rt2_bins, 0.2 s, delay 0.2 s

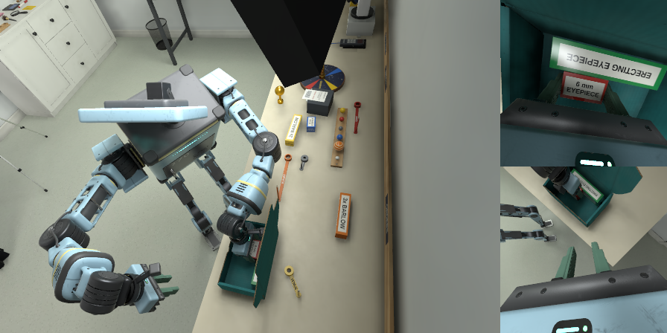R 583 -318 289, 1 43 -90, 100 0 0, 30. L 573 -49 31, 20 15 -97, 58 -81 0, 69. Base. Camera 950 -183 1082, -53 28 -80, 63 76 -14

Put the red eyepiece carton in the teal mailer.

0 128 128 128 128 128 128 186 128 128 128 128 128 128 61 128 128 128
